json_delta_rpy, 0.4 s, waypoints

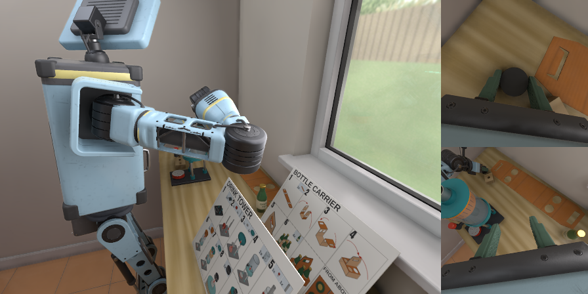R 389 -93 326, 49 41 -77, 64 -77 -1, 54. L 654 357 18, 59 6 -81, 9 -100 -1, 47. Base. Camera -50 -870 641, 46 79 -40, 86 -51 -1

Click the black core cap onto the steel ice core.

{"left": {"position": {"x": -43.7, "y": -26.7, "z": 151.8}, "rotation": {"roll": -0.2, "pitch": 0.4, "yaw": -18.4}, "grip": 0.34}}
